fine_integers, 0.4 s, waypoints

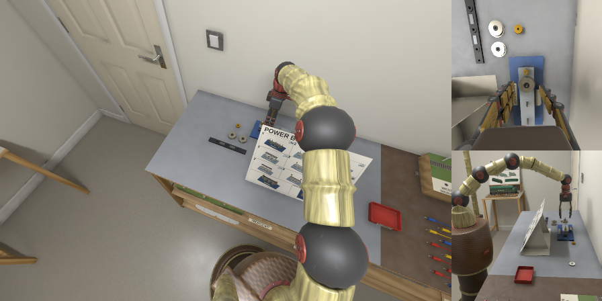R 632 489 124, 0 0 -100, 94 33 -1, 59. Base. Camera 28 244 885, 36 33 -87, 68 -73 0
63157,48858,12447,-18138,-25635,97,5887,0,0,0

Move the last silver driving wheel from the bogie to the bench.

63171,48956,10261,-18229,-25611,43,5887,14,-18,0
